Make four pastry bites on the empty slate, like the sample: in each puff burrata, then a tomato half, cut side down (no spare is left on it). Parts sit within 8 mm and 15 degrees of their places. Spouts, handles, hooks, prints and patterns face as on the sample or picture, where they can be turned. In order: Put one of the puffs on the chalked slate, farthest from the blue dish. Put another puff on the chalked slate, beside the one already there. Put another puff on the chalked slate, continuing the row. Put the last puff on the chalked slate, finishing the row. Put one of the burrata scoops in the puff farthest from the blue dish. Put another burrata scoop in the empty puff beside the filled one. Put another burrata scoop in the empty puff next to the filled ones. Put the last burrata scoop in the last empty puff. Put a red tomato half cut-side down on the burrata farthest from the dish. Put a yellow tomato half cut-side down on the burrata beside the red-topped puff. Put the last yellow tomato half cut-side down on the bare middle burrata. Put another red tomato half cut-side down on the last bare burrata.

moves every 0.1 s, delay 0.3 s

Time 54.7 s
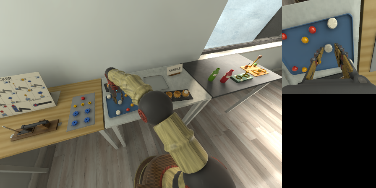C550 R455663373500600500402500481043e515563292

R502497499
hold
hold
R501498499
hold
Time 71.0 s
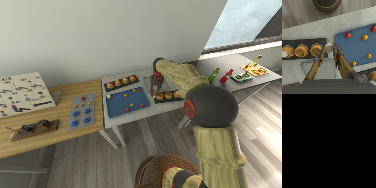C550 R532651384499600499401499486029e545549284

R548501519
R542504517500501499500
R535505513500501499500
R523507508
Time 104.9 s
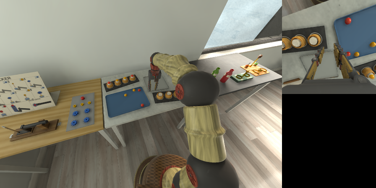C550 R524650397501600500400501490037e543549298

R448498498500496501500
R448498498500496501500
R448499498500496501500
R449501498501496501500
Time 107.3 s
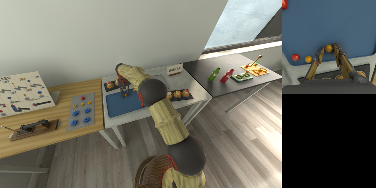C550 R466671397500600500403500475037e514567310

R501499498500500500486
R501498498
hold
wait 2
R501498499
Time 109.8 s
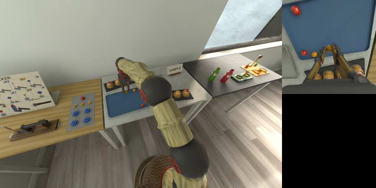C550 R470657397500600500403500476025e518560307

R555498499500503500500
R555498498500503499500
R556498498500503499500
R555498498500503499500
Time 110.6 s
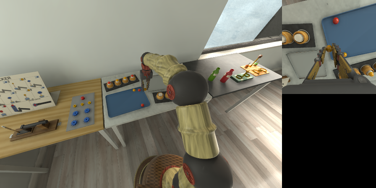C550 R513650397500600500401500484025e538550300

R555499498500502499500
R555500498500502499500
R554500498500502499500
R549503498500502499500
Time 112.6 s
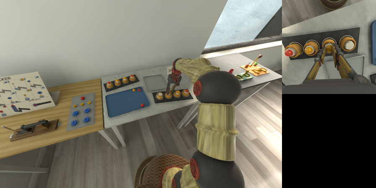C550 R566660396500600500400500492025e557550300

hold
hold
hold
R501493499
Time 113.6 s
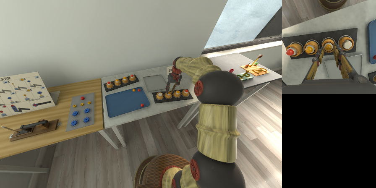C550 R564656395499600500400499492035e556548298

R451498478499498500500
R451499477499498501500
R452498477500497501500
R452498478500497501500
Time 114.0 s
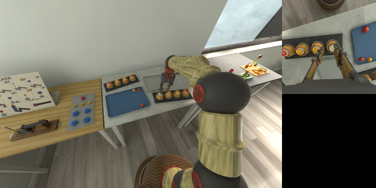C550 R548650388501600501401501490038e550543290

R452500477500498501500
R453506478499498501500
R456513479499498501500
R466521484500498501500
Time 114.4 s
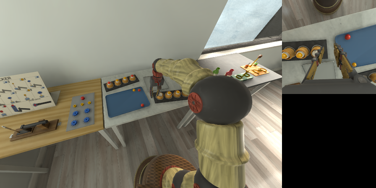C550 R527650378501600501401501486038e544541283

R477525488
R489521494
R497514497
R501506499
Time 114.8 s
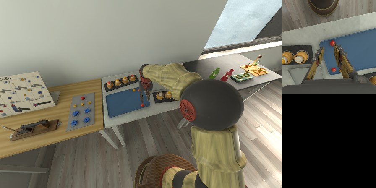C550 R509656370501600500401501483038e539541281

R501501499
hold
hold
R501502500
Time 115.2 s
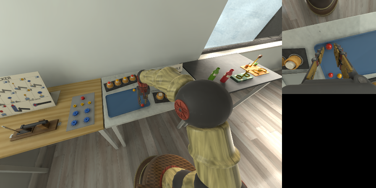C550 R506663369500600500402500483038e537543282

R501506502
R500513503
R500517502
R500514500
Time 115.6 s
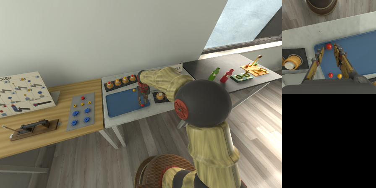C550 R506664369500600500402500483038e537543283

R501508499
R501503499
hold
hold
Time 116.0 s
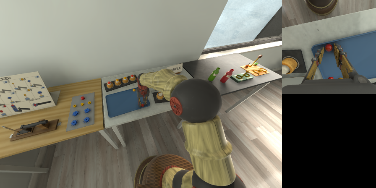C550 R505671370500600500402500483038e536546286

R501499499500500501486
R501498499
hold
Re499508501
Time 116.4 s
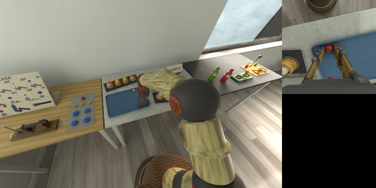C550 R505671370500600500402500483038e535546287

hold
hold
hold
R501498499500500500500
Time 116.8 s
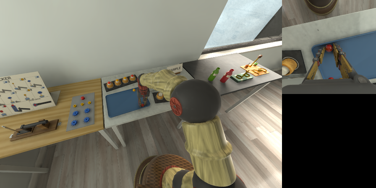C550 R505671370500600500402500483029e536546287

hold
hold
R501493499
R501486499
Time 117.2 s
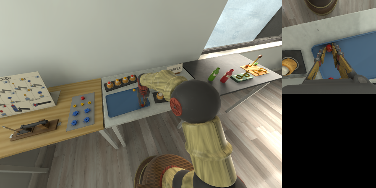C550 R505671370500600500402500483025e536547286

R502476500
R504468501
R512462506
R522461512
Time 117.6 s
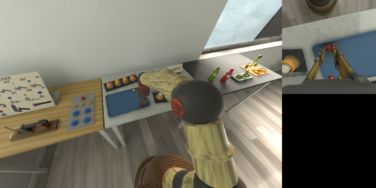C550 R505668370500600500402500483025e536546285

R533470518500501500500
R540482522500502500500
R543493524
R544498525500502499500
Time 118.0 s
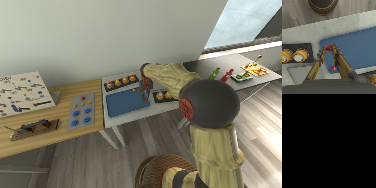C550 R512653374499600500402499483025e539542282

R544500524
R543502523500501499500
R538505520
R530508516501501500500
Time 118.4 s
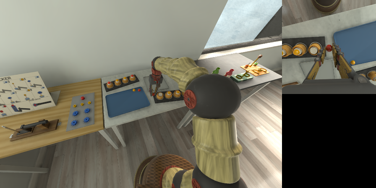C550 R530650385499600500401499486025e544543287

R519509509
R509508504
R503504500
hold
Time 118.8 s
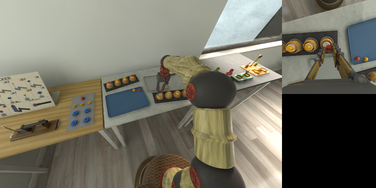C550 R544653393499600499401499487025e549547295

hold
R502503498500500499500
R502507497
R501509497
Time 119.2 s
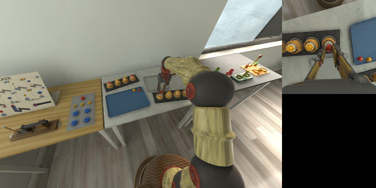C550 R545655394499600500401499487025e550548296

R501507498500500500509
R501504499
R501501499
hold
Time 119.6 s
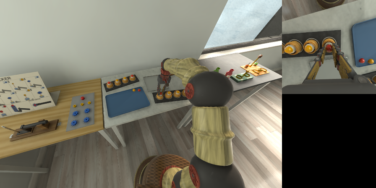C550 R545659394500600500401500487025e549548297

hold
hold
R501499499
hold
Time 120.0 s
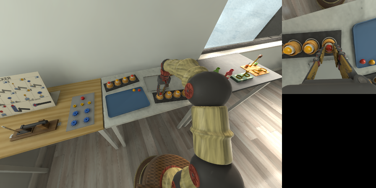C550 R545660394500600500401500487034e549549298

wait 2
R501494499
R501488498501500500536
R501479497502500501500
R501472493503500501500
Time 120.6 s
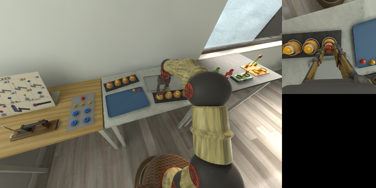C550 R546660394500600500401500487034e549549298

R501468486508500501500
R501469479513500501500
R502473473515500502500
R503478471515500502500
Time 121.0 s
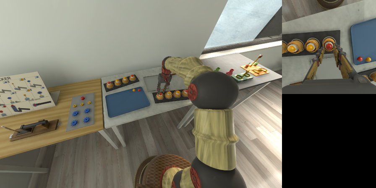C550 R546653392500600502401500487036e550546293

R503484473513500502500
R502487476510500501500
R501490483506500501500
R501492489503500501500
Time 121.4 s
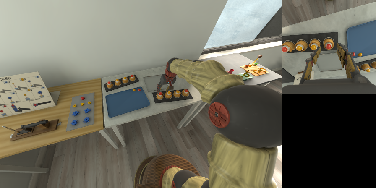C550 R546642383497597523401500487068e551537270

R501496494
R501498497500500500500
hold
hold
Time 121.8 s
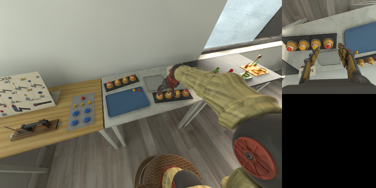C550 R546638376495594534401500487070e552534256

hold
hold
hold
hold
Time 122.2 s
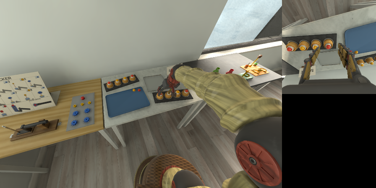C550 R546638375495594534401500487070e552534255

hold
hold
hold
hold
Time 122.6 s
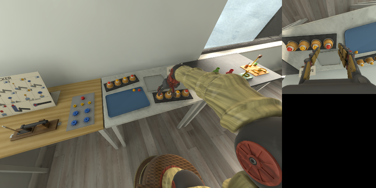C550 R546638375495594534401500487070e552534255

hold
hold
hold
hold
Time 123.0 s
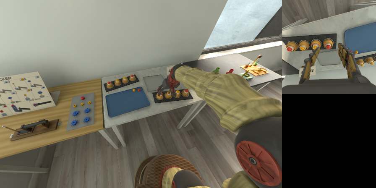C550 R546638375495594534401500487070e552534255

done
